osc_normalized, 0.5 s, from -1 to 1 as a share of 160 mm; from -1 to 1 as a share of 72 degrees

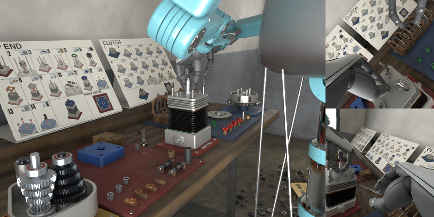R 515 -29 210, -32 39 -86, 52 84 19, 21, tips 15 29 125, 21 65 125, 4 65 125. L 413 110 181, 1 -1 -100, -98 -20 -1, 0, tips 22 -37 123, 17 -55 124, 6 -45 63. Base. Camera -312 704 340, 80 -55 -23, -57 -82 -1

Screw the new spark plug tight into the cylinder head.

[0.000, 0.000, 0.000, 0.000, 0.000, 0.000, 0.57, 0.000, 0.000, 0.000, 0.000, 0.000, 0.000, 0.000, 0.000, 0.000, -0.002, -0.002, 0.000, 0.000, 0.006, 0.482, 0.68, -0.035, 0.053, 0.004, -0.003, -0.064, 0.003, 0.000, 0.009, 0.073, 0.000, 0.000, 0.000]
